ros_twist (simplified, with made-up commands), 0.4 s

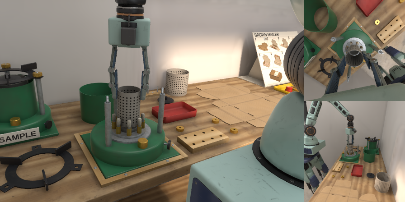R 431 105 174, 0 0 -100, -49 -87 0, 60. Base. Camera -112 361 398, 79 -48 -39, -50 -87 5

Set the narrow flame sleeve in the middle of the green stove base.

twist: {linear: {x: -0.001, y: 0.000, z: -0.042}, angular: {x: 0.00, y: 0.00, z: 0.00}}
gripper: {position: 0.048}
cmd_vel: {linear: {x: 0.000, y: 0.000}, angular: {z: 0.000}}
